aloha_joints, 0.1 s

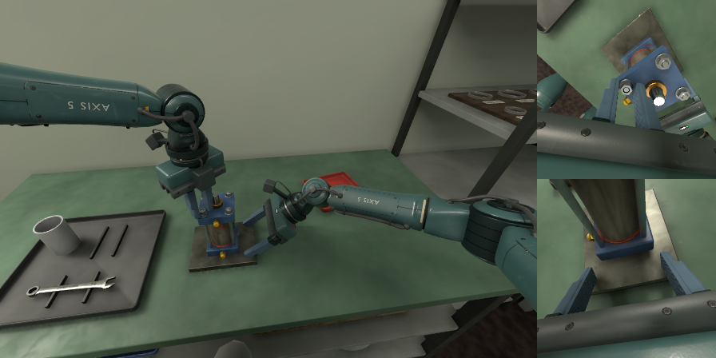R joints 66 35 -86 84 -63 43 -64, 493 -12 29, 0 79 -62, 100 -1 0, 85. L joints 116 21 -117 93 -66 74 102, 469 81 166, -1 1 -100, 65 -76 -2, 21. Torso joints 410. Base. Camera 113 -11 501, 79 -10 -61, -13 -99 0
[2.017, 0.371, -2.049, 1.617, -1.147, 1.289, 1.781, 0.19, 1.147, 0.604, -1.507, 1.461, -1.093, 0.759, -1.115, 0.77, 0.410, 0.000, 0.000, 0.000]

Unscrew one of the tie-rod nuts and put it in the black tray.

[1.966, 0.396, -1.979, 1.620, -1.206, 1.332, 1.262, 0.19, 1.142, 0.594, -1.524, 1.444, -1.106, 0.764, -1.111, 0.77, 0.409, 0.000, 0.000, 0.000]
